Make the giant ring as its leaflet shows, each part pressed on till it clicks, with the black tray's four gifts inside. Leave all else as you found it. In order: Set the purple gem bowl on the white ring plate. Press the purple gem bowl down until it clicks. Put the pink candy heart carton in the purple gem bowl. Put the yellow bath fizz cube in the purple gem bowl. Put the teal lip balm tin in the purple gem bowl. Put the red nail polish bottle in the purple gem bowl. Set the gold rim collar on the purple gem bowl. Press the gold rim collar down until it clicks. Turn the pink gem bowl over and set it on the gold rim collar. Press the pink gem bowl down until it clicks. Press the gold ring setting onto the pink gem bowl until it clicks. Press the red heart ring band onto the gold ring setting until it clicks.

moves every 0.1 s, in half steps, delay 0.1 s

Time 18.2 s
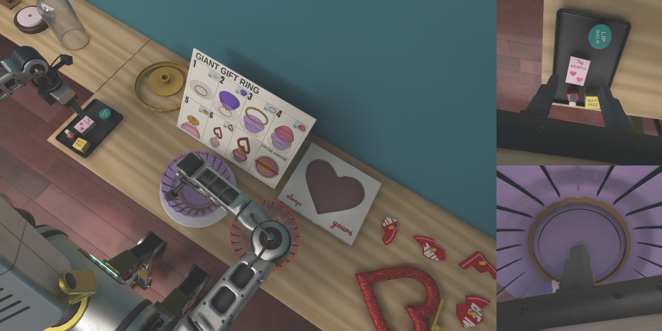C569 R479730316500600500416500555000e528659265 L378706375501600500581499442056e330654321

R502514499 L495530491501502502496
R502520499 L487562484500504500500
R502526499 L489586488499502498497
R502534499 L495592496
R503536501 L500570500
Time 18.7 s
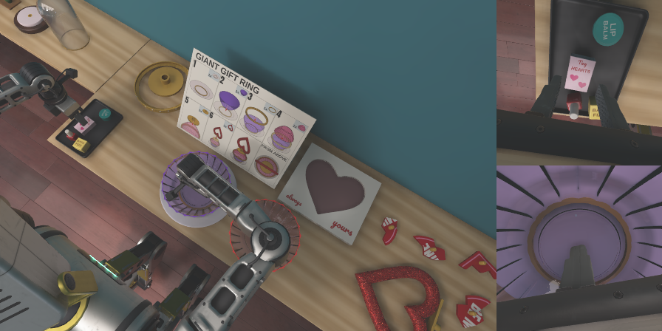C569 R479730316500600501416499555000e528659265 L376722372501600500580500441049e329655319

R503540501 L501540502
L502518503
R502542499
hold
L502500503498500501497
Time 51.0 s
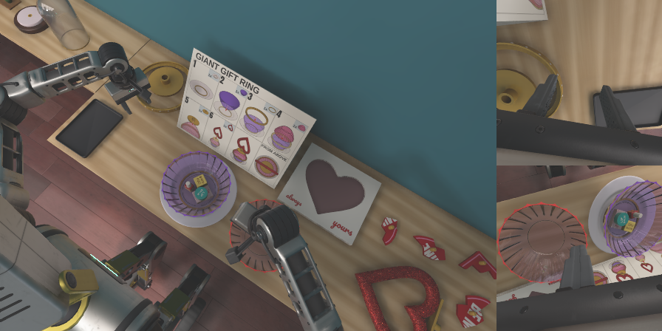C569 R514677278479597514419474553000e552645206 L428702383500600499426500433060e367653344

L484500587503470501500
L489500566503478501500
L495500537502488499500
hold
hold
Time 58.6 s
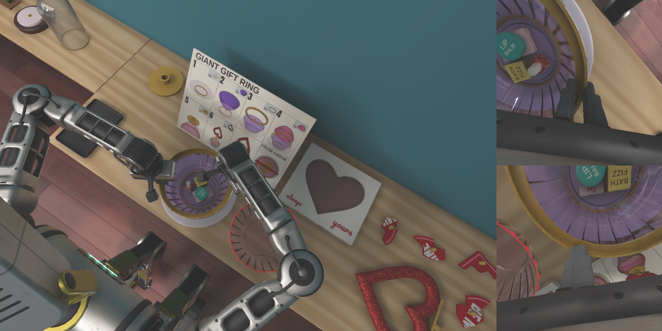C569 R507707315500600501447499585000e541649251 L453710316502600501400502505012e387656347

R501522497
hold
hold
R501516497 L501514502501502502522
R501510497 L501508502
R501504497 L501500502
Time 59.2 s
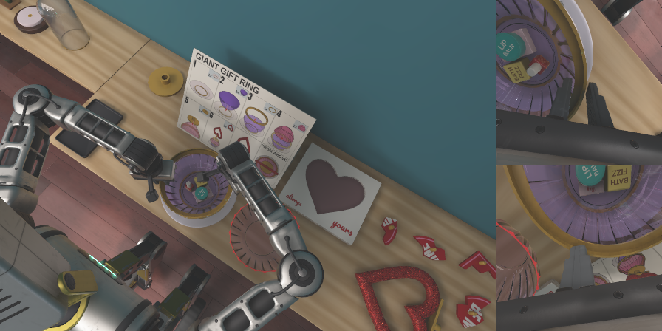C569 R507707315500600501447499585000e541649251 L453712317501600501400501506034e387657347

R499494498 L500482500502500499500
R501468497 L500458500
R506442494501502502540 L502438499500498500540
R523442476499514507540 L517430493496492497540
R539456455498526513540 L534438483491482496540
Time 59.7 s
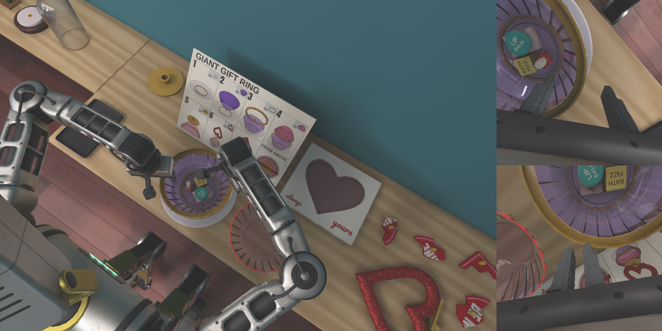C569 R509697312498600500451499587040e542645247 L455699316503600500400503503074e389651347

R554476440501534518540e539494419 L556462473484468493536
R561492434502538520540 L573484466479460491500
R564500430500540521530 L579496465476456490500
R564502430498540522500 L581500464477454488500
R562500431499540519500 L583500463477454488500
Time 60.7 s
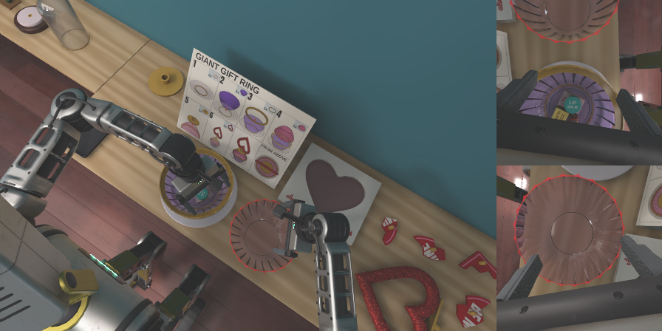C569 R543694275466593515525493596110e552651196 L496693297533591474431504428110e414654342

R564498434500538521500 L561508478483466491500
R562500435502538520500 L540516485490478494500
R550508449499530514500 L518512492495490496500
R533516468499520510500
R515514485
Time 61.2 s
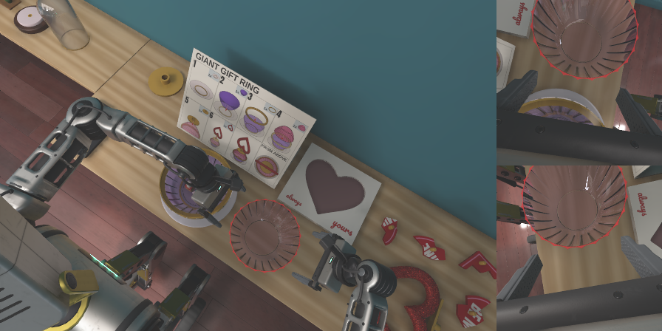C569 R557695261458587527554500584110e548654182 L506696294542587473445500416110e418657340

hold
hold
R501500502
hold
R500504500 L500504500
R497526502 L502526499
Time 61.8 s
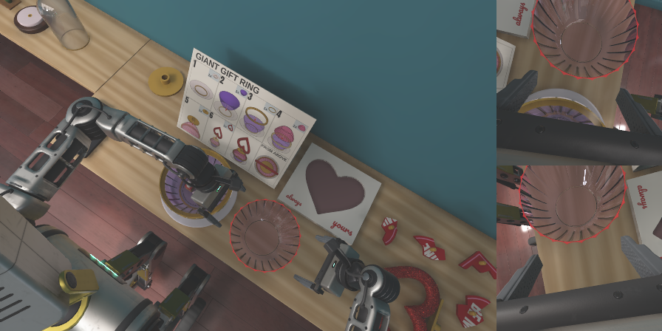C569 R558696260458587527554500584110e548654181 L506696294542587473445500416110e418658340

R493552504 L503552498
R491572505 L505572497
R490578506 L507578496
R488562507 L510562492
R486538508 L513538490
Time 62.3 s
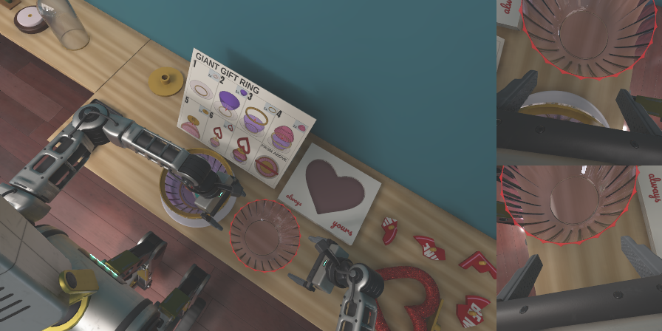C569 R555712262458587527554500584110e548656182 L507712293542587473445500416110e419667338

R484518509 L513518490
R487504510 L513506490
R487500510 L514500492
R487500510 L512500493
R490500508 L510500492
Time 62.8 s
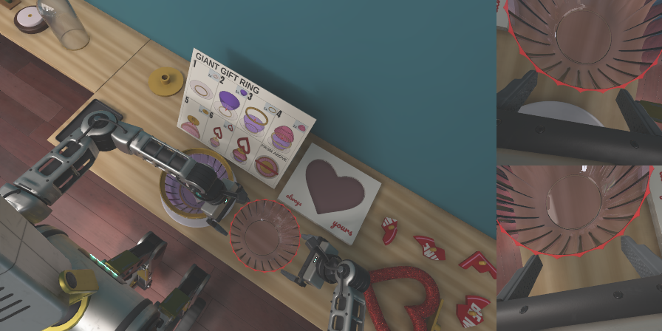C569 R552715264458587527554500584110e548657183 L511715290542587473445500416110e423668336

R493500504 L509500495
R495500503
L503498496
hold
hold
R497480502504500507500 L503480496494500494500
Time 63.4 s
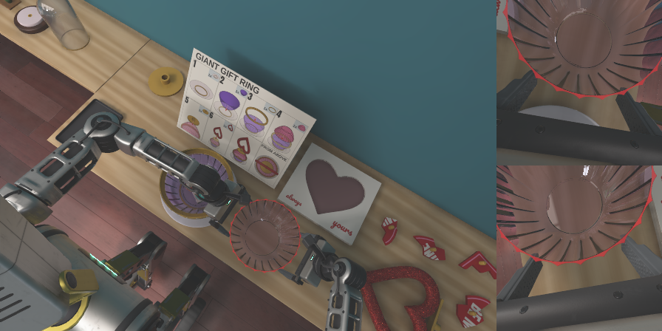C569 R551715265458587527554500584110e548657183 L512715290542587473445500416110e424668336

R495460503507500512500 L503460496491500489500
R495446503511500515500 L503446496489500484500
R496442505512500518500 L503440498488500482500
R488444511514500522500 L495442503486500478500
R477450517516500525500 L485450511484500475500
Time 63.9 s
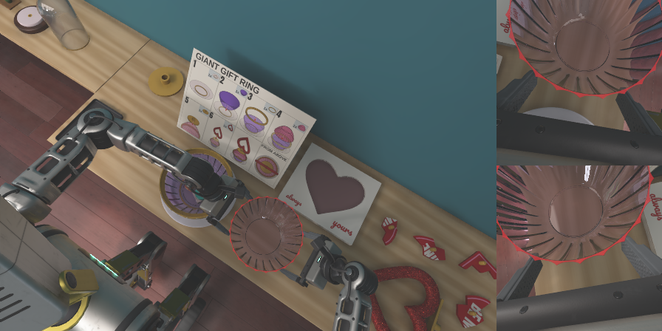C569 R550704265448579533554500584110e548656182 L512704290551579466446500416110e417667339

R465458524519502530500 L473460517481500470500
R458464531522502531500 L465464524479500466500
R455466534523500533500 L462466526479500466500
R455468534521500534500e505500509 L462466526480500468500
R455470534520500532500 L463466528480500468500
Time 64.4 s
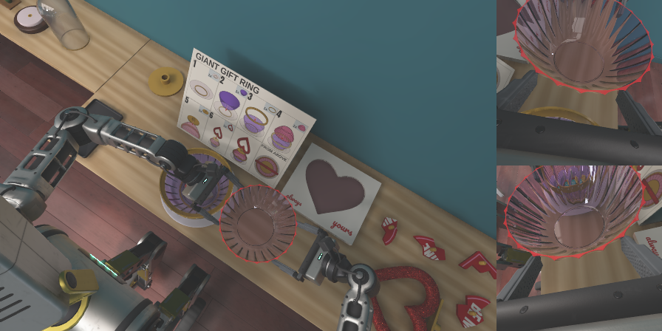C569 R540694272429554546555500584110e548657183 L503694296570554455446500416110e395677343

R457468533522500531500 L462466526479502466500
R458468531522500531500 L462468526477502467500
R458468532520500532500 L462468526478500469500
R457468533520500532500 L461468529480500468500
R456468532520500532500 L461468529480500468500
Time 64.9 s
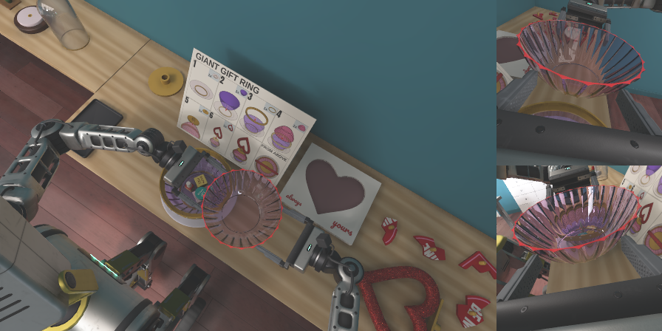C569 R529685281418520553554500584110e549659186 L493685304582521446445499416110e376690337

R458468531520500532500 L463470528480500468500
R458468531520500532500e506512524 L464468529480500468500
R458468531519502530500 L463468528480500468500
R458468532521502529500 L463468528480500468500
R456468532522500531500 L463466528480500468500
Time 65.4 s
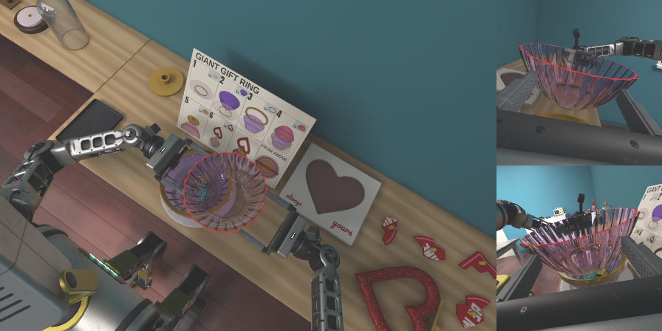C569 R517676290417485554555500584110e551664193 L482676312583485446445500416110e368704325

R459470530520500532500 L466468526480500468500
R472478520520500532500 L475478516480500468500
R487488510519500530500 L488488507481502470500
R499496503513500520500 L495494503487502480500
R503498498507500508500 L497498502494500490500
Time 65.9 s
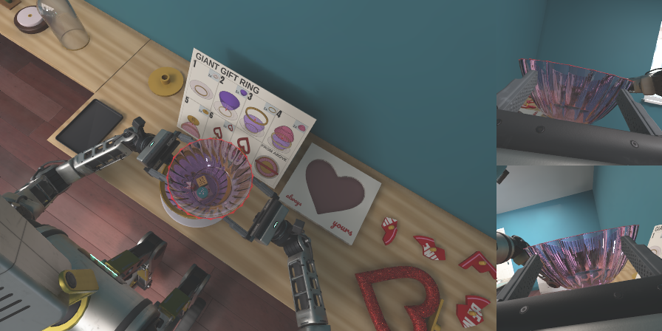C569 R509671295426452548555500584110e550673201 L475670317574453452446500416110e372715313

R504498495502500503500 L496498500497500495500
R504500495502500503500 L497500502498502497500
R505500497502500503500 L495500503
R505500497 L495500503499500498500
R505500497 L497500502500500500500
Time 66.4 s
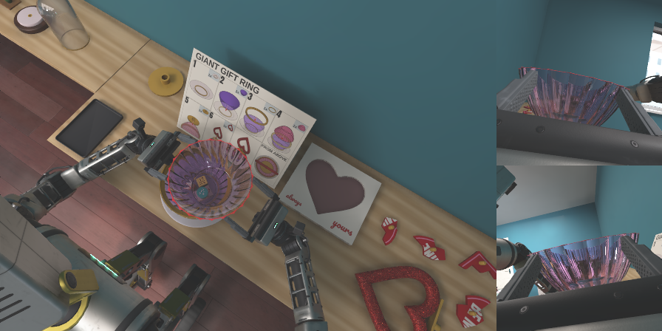C569 R511670294428448547555500584110e550673201 L474670318572449453445500416110e372716312

R503500498497500495500 L498498501503500505500
R500498500489500484500 L498498501511500516500
R498498501482500471500 L499498498517500527500
R498498501480500468500 L503498496520500532500
R498498501478502469500 L503500496522500531500
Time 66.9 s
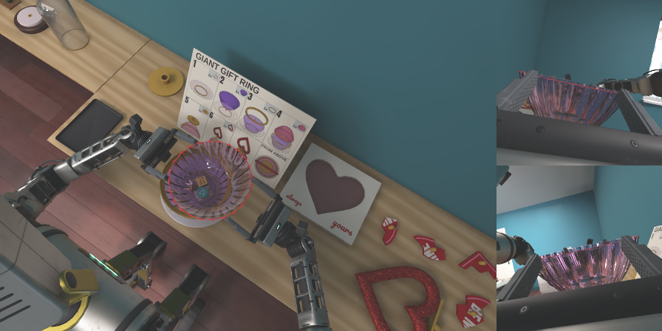C569 R511670294421464551554499584110e551667197 L474670318579464450446499416110e366707320

R495498503478500469500e503460485 L504500495522502531500
R494498506481500470500 L504500495519502530500
R491500505484500475500 L506500494517502527500
R493500504487500480500 L505500493513502520500
R491500505491500489500 L505500493507502512500
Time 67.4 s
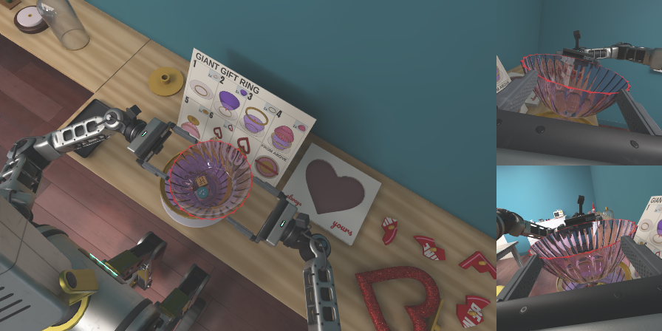C569 R511670294416496555555500584110e551659193 L474670319584496446446500416110e361692331

hold
L505500493500502500500
R492498502
R490498503498500501500
R490500506492500507500 L502500495491502505500
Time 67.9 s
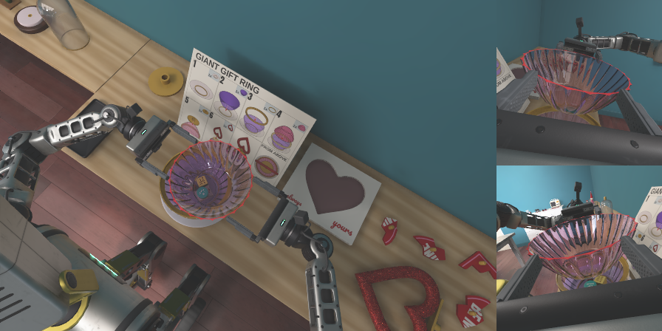C569 R511670294416500555555500584110e551659193 L474670319584500446446500416110e361691332

R486502508482500512500 L500502496481502511500
R484502509475500516500 L498502497474502515500
R484502509471500521500 L498502497471502518500
R484502509469500522500 L496502497468502520500
R483502510469500522500 L496502497468502520500
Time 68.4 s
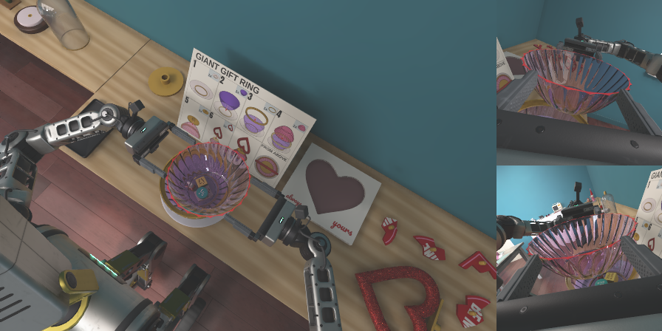C569 R510671295416500555553524581110e551659194 L472670320584501446448476418110e358689332

R483502510469500522500 L497502499468502520500
R483502510468500520500 L497502499468502520500
R483502510468500520500 L496502497467502519500
R483504510469500522500 L496502497467500519500
R484504509469500522500e503492514 L496502497468502520500e493484504
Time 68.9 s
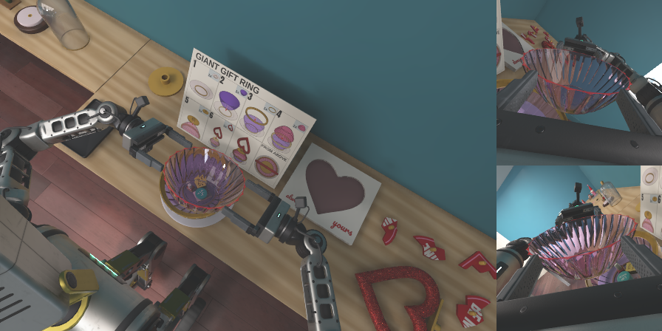C569 R507671297416500555545556569110e552658196 L470671321584500446456443431110e355686332

R484504509468500520500 L497502499470502519500
R483502510468500520500 L497502499467502519500
R483502510469500522500 L497502499467502519500
R483502510469498522500 L497500499468502520500
R483504510468498520500 L497500499468500520500
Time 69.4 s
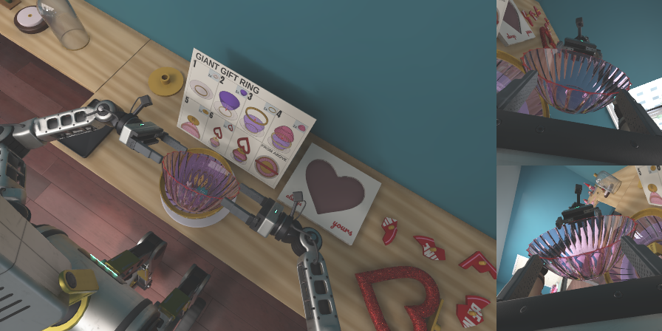C569 R505672298417500555532581548110e552657198 L468672323584501446469418451110e353682333

R483504510468498520500 L497500499467500519500
R482504508468498520500 L497502499467502519500
R482502508469500522500 L497500499467502519500
R484502509469500522500 L497500499467502519500
R483502507469498522500 L497500499469502518500
